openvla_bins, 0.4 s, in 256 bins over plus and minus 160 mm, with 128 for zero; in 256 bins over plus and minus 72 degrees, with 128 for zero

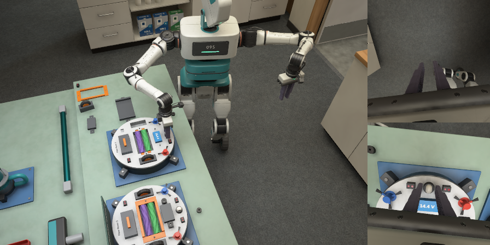R -91 58 1695, 0 64 77, 24 75 -62, 36. L 560 -144 1721, 1 64 77, -93 28 -23, 25. Base. Camera 1440, -1 -64 -77

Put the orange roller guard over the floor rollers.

95 89 122 128 128 128 151 128 128 128 128 128 128 50 128 128 128
